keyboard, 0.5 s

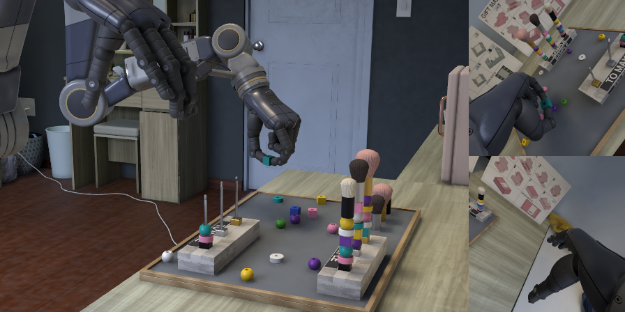R -102 100 703, 0 100 0, 92 0 -38, 96, tips 15 -12 123, 21 106 124, 4 106 125, -13 107 122, -28 104 102. L 65 279 1161, 0 100 0, -70 0 72, 4, tips 18 -34 106, 18 -61 108, 6 -45 66, -10 -41 59, -22 -41 53. Base. Camera 1198, 0 22 98, 100 -1 0

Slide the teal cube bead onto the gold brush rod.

L> a37 r27 s55 q20 x4
